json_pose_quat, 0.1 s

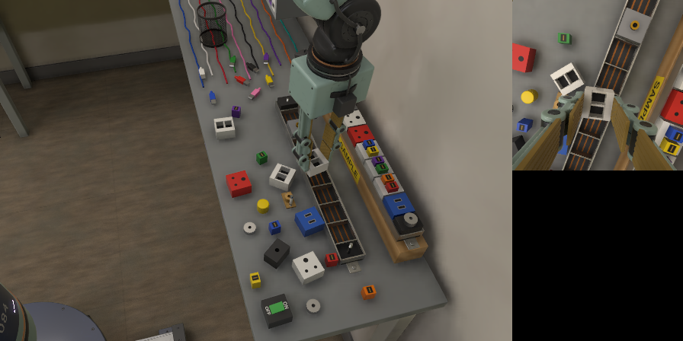R 813 109 89, -1 1 -100, 98 22 -1, 43. Base. Camera 532 -459 817, 16 60 -78, 97 -25 1
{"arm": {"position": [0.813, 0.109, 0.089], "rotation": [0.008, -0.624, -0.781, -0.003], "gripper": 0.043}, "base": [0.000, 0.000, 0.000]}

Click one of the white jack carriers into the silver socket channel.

{"arm": {"position": [0.824, 0.065, 0.072], "rotation": [0.000, -0.691, -0.723, 0.000], "gripper": 0.033}}
